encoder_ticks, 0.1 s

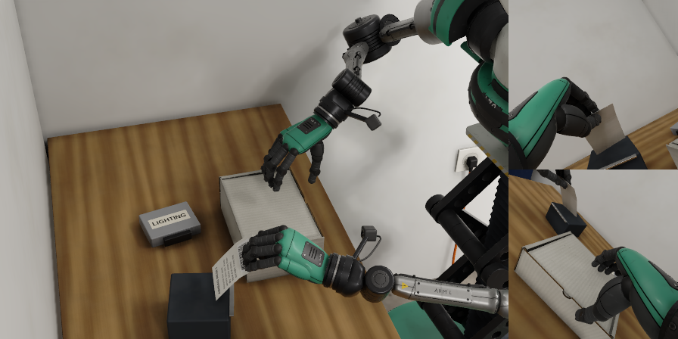R joints 41 52 -49 130 22 -68 52, 484 -110 123, 25 8 -97, 94 22 26, 80, tips 15 -1 124, 21 95 125, 4 94 126, -12 95 122, -28 96 107. L joints 33 35 -32 90 -18 9 70, 649 108 176, 68 -58 -45, -45 15 -88, 0, tips 15 -42 123, 19 -53 125, 3 -50 125, -12 -47 120, -27 -49 110. Torso joints 255. Base. Camera 968 1063 1133, -25 -75 -61, -94 33 -1
2511,2641,1492,3529,2302,1272,2644,80,15,-1,124,21,95,125,4,94,126,-12,95,122,-28,96,107,2418,2445,1679,3070,1845,2153,2849,0,15,-42,123,19,-53,125,3,-50,125,-12,-47,120,-27,-49,110,255,0,0,2048

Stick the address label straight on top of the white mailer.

2582,2649,1500,3463,2475,1295,2494,80,15,-1,124,21,94,125,4,94,126,-12,95,122,-28,96,107,2480,2492,1580,3160,1862,2007,2880,0,16,-65,112,20,-36,117,4,-40,120,-12,-47,119,-28,-50,110,255,0,0,2048
